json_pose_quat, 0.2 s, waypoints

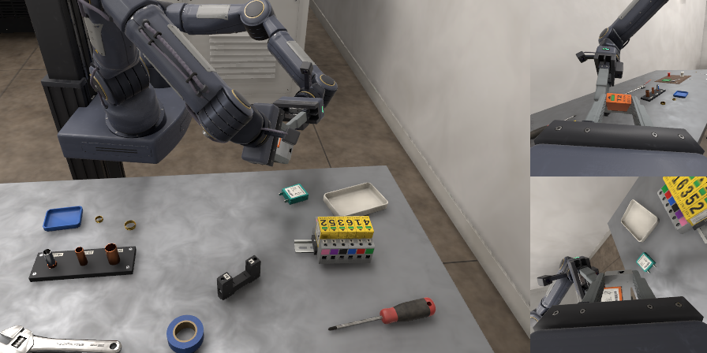R 470 -400 1023, 48 59 -65, -14 -68 -72, 49. L 455 -340 1035, -46 -89 5, -87 44 -25, 44. Camera 444 -1119 1525, -1 77 -63, 100 5 4
{"right": {"position": [0.470, -0.400, 1.023], "rotation": [0.364, -0.895, 0.162, -0.202], "gripper": 0.049}, "left": {"position": [0.455, -0.340, 1.035], "rotation": [0.568, 0.280, -0.628, 0.451], "gripper": 0.044}}

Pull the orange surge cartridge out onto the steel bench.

{"right": {"position": [0.467, -0.410, 1.016], "rotation": [0.344, -0.903, 0.158, -0.205], "gripper": 0.039}, "left": {"position": [0.459, -0.320, 1.054], "rotation": [0.573, 0.271, -0.620, 0.462], "gripper": 0.034}}
